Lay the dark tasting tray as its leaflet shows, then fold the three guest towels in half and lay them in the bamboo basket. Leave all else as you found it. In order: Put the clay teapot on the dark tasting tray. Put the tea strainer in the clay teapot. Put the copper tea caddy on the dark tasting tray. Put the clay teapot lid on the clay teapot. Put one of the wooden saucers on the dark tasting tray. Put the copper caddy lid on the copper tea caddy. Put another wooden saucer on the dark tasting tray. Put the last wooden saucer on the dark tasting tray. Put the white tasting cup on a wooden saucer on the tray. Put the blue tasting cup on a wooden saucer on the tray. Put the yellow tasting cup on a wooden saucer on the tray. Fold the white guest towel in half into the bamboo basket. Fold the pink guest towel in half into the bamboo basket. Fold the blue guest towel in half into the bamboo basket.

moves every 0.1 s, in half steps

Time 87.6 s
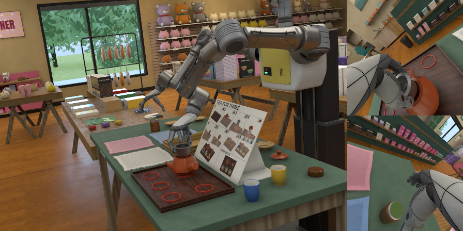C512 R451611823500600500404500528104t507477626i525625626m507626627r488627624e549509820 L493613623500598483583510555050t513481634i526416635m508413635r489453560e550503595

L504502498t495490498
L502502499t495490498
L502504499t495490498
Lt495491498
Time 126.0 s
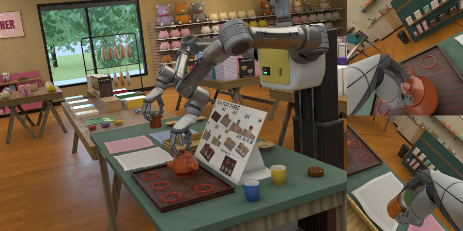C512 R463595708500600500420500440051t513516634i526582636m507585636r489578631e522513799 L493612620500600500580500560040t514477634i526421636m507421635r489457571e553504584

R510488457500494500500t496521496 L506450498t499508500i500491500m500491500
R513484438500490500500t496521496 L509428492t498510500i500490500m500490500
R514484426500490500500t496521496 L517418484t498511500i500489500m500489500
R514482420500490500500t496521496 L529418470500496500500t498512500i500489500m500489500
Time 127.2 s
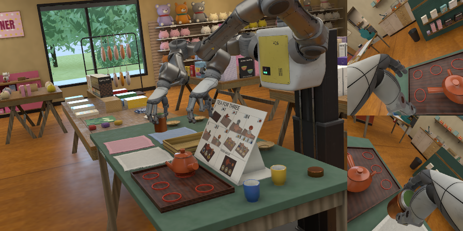C512 R473589662500600500434500425051t513516634i526582636m507585636r489578631e504517769 L517573595499600500573501569081t511498634i526401636m507401635r489457571e583474561

R534496427500492500500t497521496 L560450446500490500500
R534496427500492500500t497521496 L566454450499490498500
R531496426501492502500t497521496 L572460456499488498500
R529496426499492503500t497521496 L579466462499488498500
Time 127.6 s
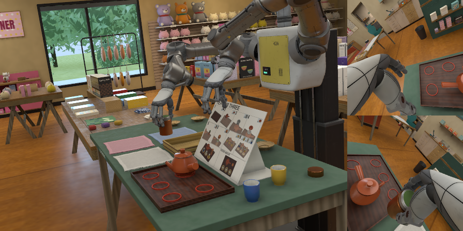C512 R478588648500600500438500421051t513516634i526582636m507585636r489578631e500519755 L528565586499600500568501574081t511498634i526401636m507401635r489457571e600469553

R531498426498492501500t497521496e490504430 L582470469499488498500
R532498428500494500500t497521496 L585472475499486498500
R530496428500494500500t497521496 L588474477499486498500e576494480
R530496428498492501500t497521496 L588474477499486498500e580498483
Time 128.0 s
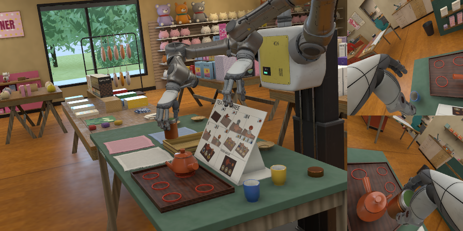C512 R485589629500600500443500418051t513516634i526582636m507585636r489578631e498520740 L549558579499600500560501580081t511498634i526401636m507401635r489457571e618467548

R530496428498492501500t497521496 L582476478499486498500e580506483
R530498428498492501500t497521496 L563482484499490498500e560510487
R530498428498492501500t497521496 L542488491499494498500
R531502430498492501500t497521496 L521494498
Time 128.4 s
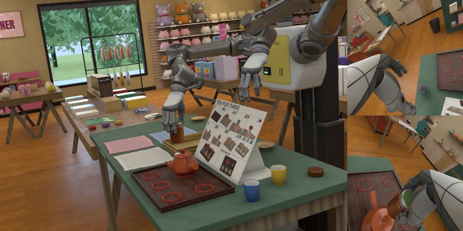C512 R491589613500600500448500415051t513516634i526582636m507585636r489578631e499521725 L560555575499600500554501584081t511498634i526401636m507401635r489457571e633469544

R534506433500494500500t497521496
R537510434500494500500t497521496
R540512435498496501500t497521496
R540516437498496501500t497521496e521520432
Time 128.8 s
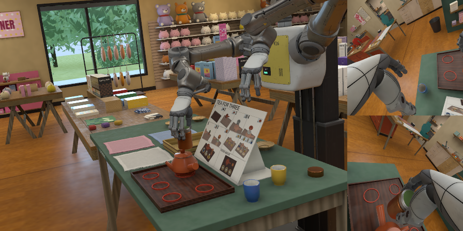C512 R499592598501600500451501413051t513516634i526582636m507585636r489578631e502524710 L560555575499600499554501584081t511498634i526401636m507401635r489457571e634469544

R541518439498496501500t497521496e524518433
R541520439498496501500t497521496e526520434
R542522441498496501500t497521496e530522433
R538528442498496501500t497521496e532526438
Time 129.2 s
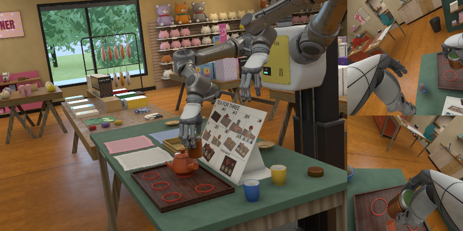C512 R508597584501600500454501411051t513516634i526582636m507585636r489578631e507528696 L560555575499600499554501584081t511498634i526401636m507401635r489457571e634469544

R533538449499496503500t497521496
R524556466t497521496
R516566480498498501500t497521496
R508574494t497521496
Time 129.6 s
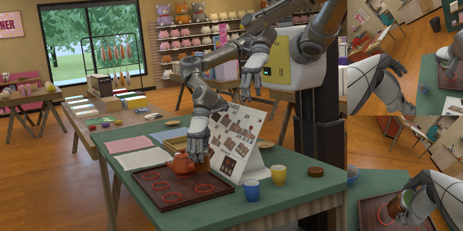C512 R512608576500600501456501410051t513516634i526582636m507585636r489578631e514537686 L561555575499600499554501584081t511498634i526401636m507401635r489457571e634469544

R503572503t497521496e520552491
R501556506t497521496e515538494
R500534504t497521496i498488497e511526495
R502516504t497521496e507516497
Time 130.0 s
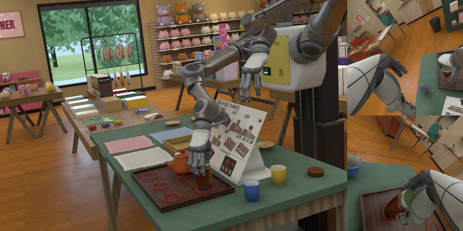C512 R512621576500600500456500410051t513516634i526582636m507585636r489578631e517545685 L560555575499600499554501584081t511498634i526401636m507401635r489457571e634469544

Rt497521496e505504496
Rt497521496
Rt497521496
Rt497521496
Rt497521496
R502496504t497521496 L501498506
